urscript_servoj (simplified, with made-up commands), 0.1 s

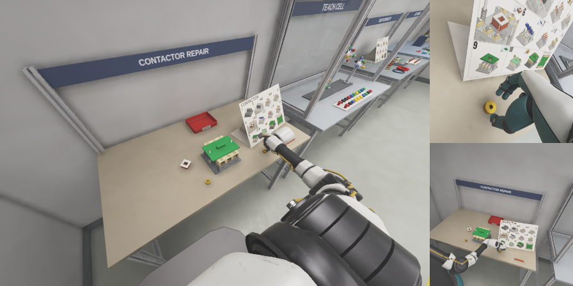R joints -2 52 76 32 -48 36, 404 -637 48, 0 0 -100, 80 -60 0, 36, tips 15 21 124, 24 72 125, 6 72 125, -10 40 65, -22 39 59. Torso joints 455. Base. Head -32 46. Camera 59 -49 709, 59 -36 -72, -52 -85 0
servoj([-0.0306, 0.9141, 1.3308, 0.5615, -0.8307, 0.6239])
rq_move(159)
set_thumb([0.015, 0.021, 0.124])
set_index([0.024, 0.072, 0.125])
set_middle([0.006, 0.072, 0.125])
set_ring([-0.010, 0.040, 0.065])
set_little([-0.022, 0.039, 0.059])
set_torso([0.455])
set_base([0.000, 0.000, 0.0000])
set_head([-0.5498, 0.8007])

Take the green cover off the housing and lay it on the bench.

servoj([-0.0345, 0.9199, 1.3372, 0.5691, -0.8348, 0.6271])
rq_move(158)
set_ring([-0.010, 0.040, 0.066])
set_little([-0.021, 0.039, 0.060])
set_base([0.000, 0.000, 0.0001])
